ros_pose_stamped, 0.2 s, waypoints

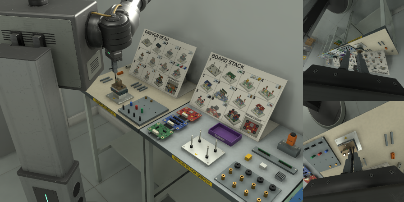R 519 -62 1021, 0 0 -100, 69 73 0, 4. L 399 309 1107, 0 -71 -71, 100 0 0, 22. Base. Camera -860 -622 1774, 81 21 -54, 24 -97 -1
right_pose: {position: {x: 0.5189, y: -0.0619, z: 1.0214}, orientation: {x: 0.369, y: 0.929, z: 0.002, w: 0.002}}
right_gripper: {position: 0.0044}
left_pose: {position: {x: 0.3986, y: 0.3085, z: 1.1071}, orientation: {x: 0.652, y: 0.654, z: -0.272, w: 0.269}}
left_gripper: {position: 0.0216}
base: {forward: 0.0000, left: 0.0000, turn_left: 0.000}

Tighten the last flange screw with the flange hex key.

right_pose: {position: {x: 0.5191, y: -0.0617, z: 1.0182}, orientation: {x: 0.369, y: 0.929, z: 0.002, w: 0.002}}
right_gripper: {position: 0.0000}
left_pose: {position: {x: 0.3987, y: 0.3084, z: 1.1071}, orientation: {x: 0.652, y: 0.654, z: -0.272, w: 0.269}}
